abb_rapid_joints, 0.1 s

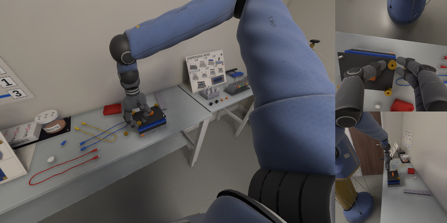R joints 120 29 -113 125 -69 17 84, 606 -77 124, 0 0 -100, -17 99 0, 25, tips 0 -25 176, 15 23 178, -15 23 178. Torso joints 618. Base. Camera 134 -38 591, 69 -29 -66, -39 -92 0
MoveAbsJ [120.1,28.8,-113.1,124.5,-69.0,17.2,83.6], vmax, fine, tool0;
g_MoveTo 24.9;
Set_thumb [0.0,-24.6,176.3];
Set_index [15.2,22.8,178.1];
Set_middle [-15.2,22.8,178.0];
Set_torso [618.2];
Set_base [0.0,0.0,0.0];

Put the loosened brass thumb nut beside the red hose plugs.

MoveAbsJ [119.4,29.0,-111.9,124.8,-70.2,16.7,107.4], vmax, fine, tool0;
g_MoveTo 25.6;
Set_thumb [0.0,-24.7,176.3];
Set_index [15.2,23.1,178.2];
Set_middle [-15.2,22.7,178.0];
Set_torso [616.3];
